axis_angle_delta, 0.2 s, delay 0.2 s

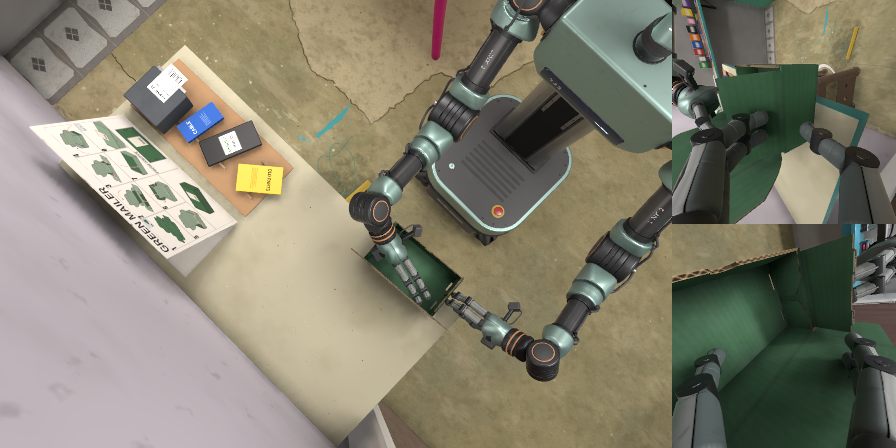R 633 19 936, 13 77 -63, 19 60 78, 126, tips 0 -75 145, 12 74 146, -12 74 146. L 596 143 935, 13 -82 -56, 4 56 -82, 35, tips 0 26 145, 12 -25 147, -12 -26 147. Base. Camera 793 -78 2337, -9 -9 -99, -72 70 0

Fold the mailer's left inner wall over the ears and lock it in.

right position: -0.1 -0.1 -1.3; rotation: 0.85 0.52 0.05 1.1; thumb: 0.0 -1.7 -1.0; index: 0.0 0.0 0.0; middle: 0.0 0.0 0.0
left position: 0.3 -2.5 -0.5; rotation: 0.99 0.05 0.14 6.5; gripper: 3.5; thumb: 0.0 0.0 0.0; index: 0.0 -0.1 0.0; middle: 0.0 0.1 0.0
base: 0.0 0.0 0.0
